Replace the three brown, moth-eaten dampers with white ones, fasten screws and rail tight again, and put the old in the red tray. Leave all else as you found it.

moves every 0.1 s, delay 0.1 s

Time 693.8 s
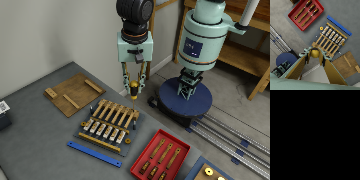C546 R499642390499600500400499500031e547469453

R499502500499540499500
R499502500499540500500
R500502500500540500500
R500502500500540500500
R500502500500540500500
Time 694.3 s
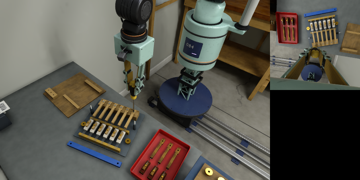C546 R499642390500600500428500570031e546469452

R500502501499540500500
R499502500499540500500
R499502500499540500500
R500502500500540500500
R500502500500540500500
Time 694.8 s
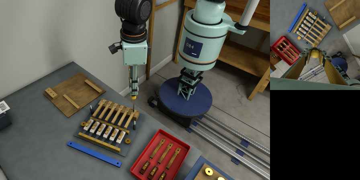C546 R498642390500600500497500600031e546469453

R500502500499541500500
R500502500499540500500
R500502500500540500500
R500502500500540500500
R500502500499540501500
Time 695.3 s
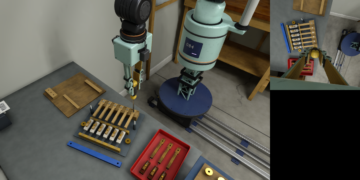C546 R498642391501600501568499573031e546469453

R500502501499540501500
R500502500500540500500
R500502500500540500500
R500502500500540501500
R500502500500540501500
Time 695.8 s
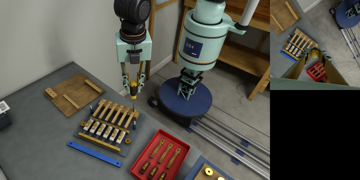C546 R498642391501600500600499505031e546469453

R500502500500536501500
R500502500500521501500
R500502500500507501500
hold
hold
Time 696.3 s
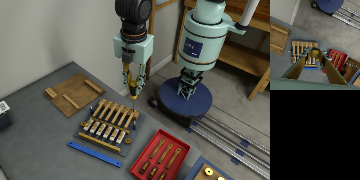C546 R499642391501600500590499456031e546469453

R500497501
R500493500500497501500
R500493500500482501500
R500497500500467500500
R499500500500461500500
